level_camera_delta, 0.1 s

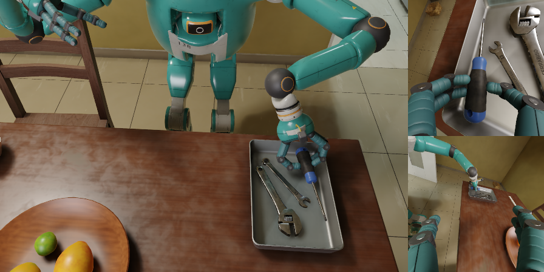R -269 429 683, 85 44 -30, -13 -36 -92, 126, tips 0 -75 146, 12 74 147, -12 74 147. L 270 712 497, 39 80 -45, -92 36 -15, 26, tips 0 24 130, 12 -17 131, -12 -21 130. Camera 754, 0 77 64, 100 0 0

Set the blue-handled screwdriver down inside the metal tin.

L500500501500500500485t500488493i500511494m500505499
